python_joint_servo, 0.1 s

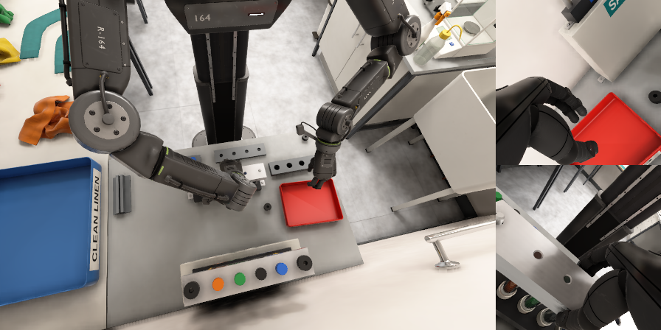R joints 72 13 -119 74 115 -73 -128, 371 -57 144, 0 0 -100, -100 0 0, 45, tips 13 11 105, 20 68 105, 6 69 105, -8 36 47, -17 32 45. L joints 17 55 -54 119 16 -58 54, 427 198 190, 0 0 -100, -98 17 0, 31, tips 13 -18 104, 20 -61 105, 5 -61 105, -8 -34 55, -18 -32 50. Torso joints 927. Base. Camera 591 -86 829, -34 14 -93, 20 98 8
right.servo_j([1.249, 0.222, -2.075, 1.286, 2.010, -1.270, -2.227])
right.gripper.move(0.045)
right.move_thumb(0.013, 0.011, 0.105)
right.move_index(0.020, 0.068, 0.105)
right.move_middle(0.006, 0.069, 0.105)
right.move_ring(-0.008, 0.036, 0.047)
right.move_little(-0.017, 0.032, 0.045)
left.servo_j([0.304, 0.953, -0.934, 2.074, 0.271, -1.008, 0.948])
left.gripper.move(0.031)
left.move_thumb(0.013, -0.018, 0.104)
left.move_index(0.020, -0.061, 0.105)
left.move_middle(0.005, -0.061, 0.105)
left.move_ring(-0.008, -0.034, 0.055)
left.move_little(-0.018, -0.032, 0.050)
torso.move(0.927)
base.move(0.000, 0.000, 0.000)

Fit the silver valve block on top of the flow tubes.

right.servo_j([1.255, 0.225, -2.073, 1.297, 2.010, -1.273, -2.221])
right.gripper.move(0.046)
right.move_thumb(0.013, 0.010, 0.105)
right.move_index(0.020, 0.069, 0.105)
right.move_middle(0.006, 0.070, 0.105)
right.move_little(-0.017, 0.032, 0.046)
left.servo_j([0.182, 1.050, -0.932, 2.120, 0.189, -0.901, 1.002])
left.gripper.move(0.037)
left.move_thumb(0.013, -0.015, 0.104)
left.move_index(0.019, -0.064, 0.106)
left.move_middle(0.005, -0.064, 0.105)
left.move_little(-0.018, -0.032, 0.049)
